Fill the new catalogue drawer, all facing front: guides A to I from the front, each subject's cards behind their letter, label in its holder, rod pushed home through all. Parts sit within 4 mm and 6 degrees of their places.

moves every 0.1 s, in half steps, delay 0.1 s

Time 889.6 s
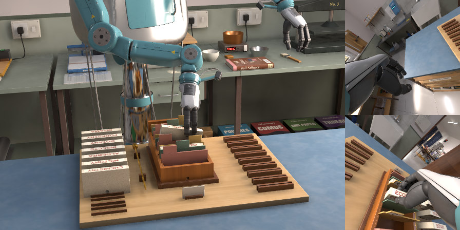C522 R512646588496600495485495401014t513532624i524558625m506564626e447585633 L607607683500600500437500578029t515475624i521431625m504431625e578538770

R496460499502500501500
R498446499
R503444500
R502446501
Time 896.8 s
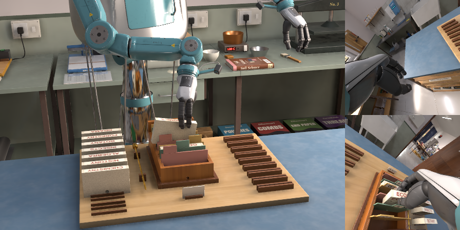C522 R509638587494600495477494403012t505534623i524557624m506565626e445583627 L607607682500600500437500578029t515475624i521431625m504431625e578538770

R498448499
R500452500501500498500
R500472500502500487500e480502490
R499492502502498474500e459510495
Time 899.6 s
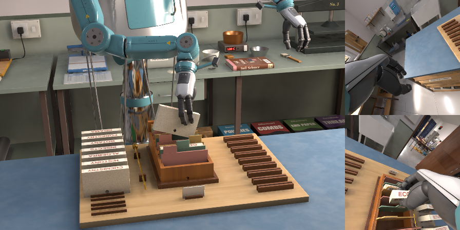C522 R511637588508600495471498404009t500534622i523553622m507563625e442585628 L607607683500600500437501578029t515475624i521431625m504431625e578538770

R494496498
R496472499502500501500
R498456499e494494488
R500458500501500496500e495494486
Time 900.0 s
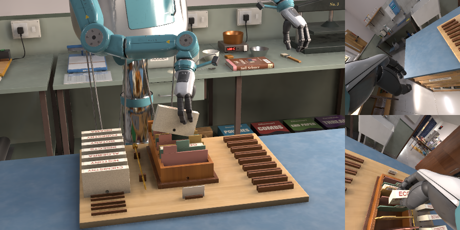C522 R510634587508600496471498404009t499535622i523554623m507564626e442585628 L607607682500600500437500578029t515475624i521431625m504431625e578538770

R500476500507502488500e483500493
R498494499515506476500
R497502498520506470500
R497502498517506470500
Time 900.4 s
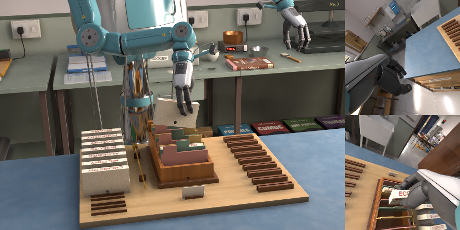C522 R511629588517599501469506405009t499535622i523554623m507564626e438585627 L607607683500600500437500578029t515475624i521431625m504431625e578538770

R500502500509504482500
R500502500
hold
R500502500500500500500
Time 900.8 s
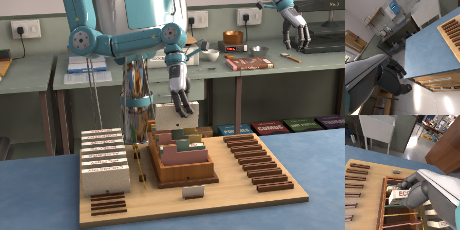C522 R511629588531595508468518407008t499535622i523554623m507564626e433587628 L607607683500600500437500578029t515475624i521431625m504431625e578538770

hold
R500500500
hold
hold
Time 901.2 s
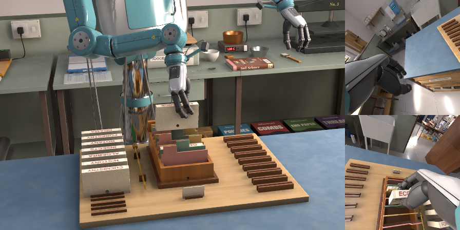C522 R511630588531595508468518407008t499535622i523554623m507564626e433587628 L607607683500600500437500578029t515475624i521431625m504431625e578538770

R503498502495508504500
R505496504490514507500
R505496504492512507500
hold
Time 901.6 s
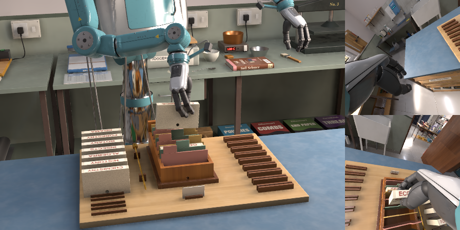C522 R511629588529596503463514408008t499535622i523554623m507564626e436587629 L607607682500600500437500578029t515475624i521431625m504431625e578538770

R500510500
R498520499
R499526502
R502528501
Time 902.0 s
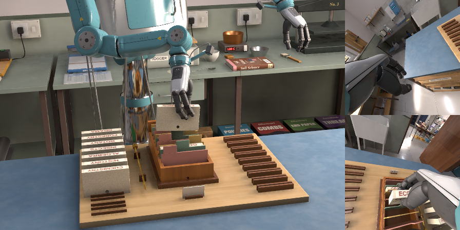C522 R511632588528596501461513409008t499535622i523554623m507564626e437587629 L607607682500600500437500578029t515475624i521431625m504431625e578538770

R500530500
R500530500
R500530500
R499526502
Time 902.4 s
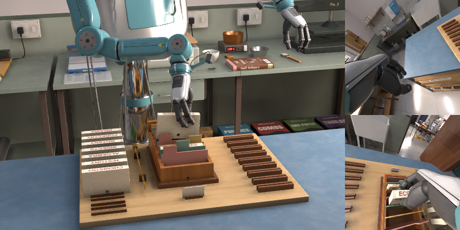C522 R512638588528596501461513409008t499535622i523554623m507564626e437587631 L607607683500600500437500578029t515475624i521431625m504431625e578538770

R499518502
R500510500
hold
hold
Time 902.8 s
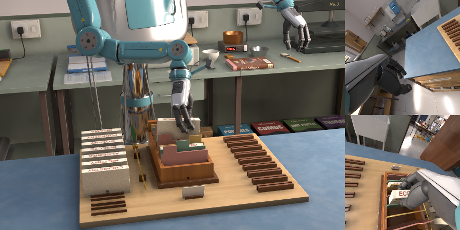C522 R512642588528596501461513409008t499535622i523554623m507564626e438587632 L607607683500600500437500578029t515475624i521431625m504431625e578538770

hold
R500506500
R500512500e501498496
R503514500
R506512499
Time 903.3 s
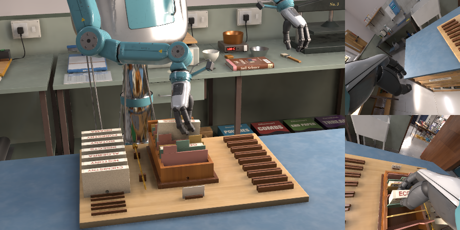C522 R512644588528596501461513409008t499535622i523554623m507564626e438587631 L607607683500600500437500578029t515475624i521431625m504431625e578538770

R506514502498500499500
R502512501
R497490500501500496500
R493468500502500491500
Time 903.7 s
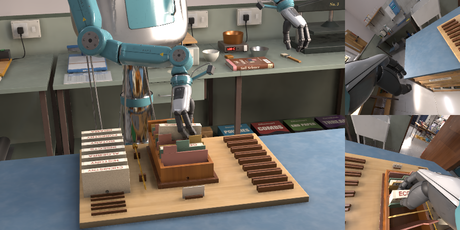C522 R513646588529596501461512409008t499535622i523554623m507564626e439587632 L607607683500600500437500578029t515475624i521431625m504431625e578538770

R491480498502500491500
R493506500502500494500
R497512500501500496500
R498508499
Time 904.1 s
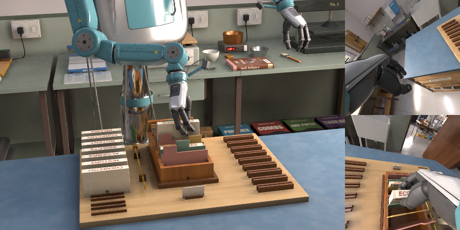C522 R511644588534594502462516409008t499535622i523554623m507564626e435588632 L607607683500600500437500578029t515475624i521431625m504431625e578538770

hold
R500500500
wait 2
Rt512518496i498491496m499492497
Rt500499500i500499500m500499500
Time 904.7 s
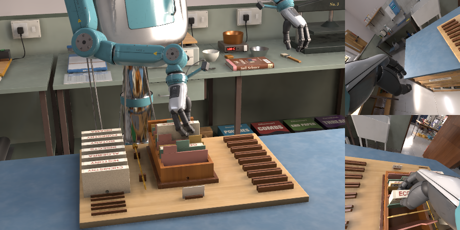C522 R511644588535594502462516409008t499535622i523554623m507564626e434588632 L607607683500600500437500578029t515475624i521431625m504431625e578538770

R499494502i500501500m500501500
R499486502t500499500i500502500m500502500
R492468494499498502500t501499500i500502500m500502500
R479456482499494504500t501498500i500503500m500502500
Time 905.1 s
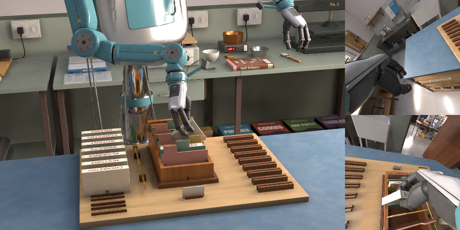C522 R511643588535594502462516409013t498533622i523555623m507566627e434588632 L607607683500600500437500578029t515475624i521431625m504431625e578538770

R451468462498486509500t508493501i500508501m499505499e454492464
R427490444496478512500t512494502i499508502m498502499e433488456
R416502436495476514500t512496502i498507502m498499499e425484457
R416506436495476514500t508499501e427480461
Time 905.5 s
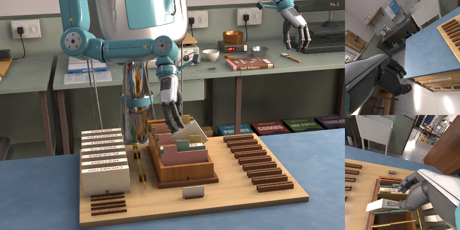C522 R502637581529596503470512405024t505527623i523563624m506570626e425587626 L607607683500600500437500578029t515475624i521431625m504431625e578538770

R416506436495474514500t505501500i499502500e428474462
R416504436495474514500t503501500m499499500
R414506434495476514500
R414506434495476514500
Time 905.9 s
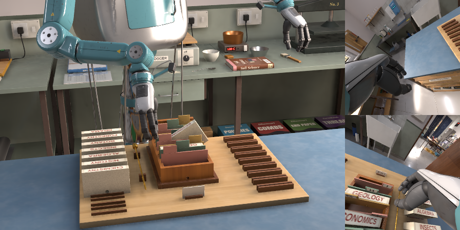C522 R483638567518598504487506401025t514527624i521566625m505568626e410582618 L607607683500600500437500578029t515475624i521431625m504431625e578538770

R416506436495476514500
R416506436495474514500t501500500
R415508437495476516500e453458473
R419516441495478514500
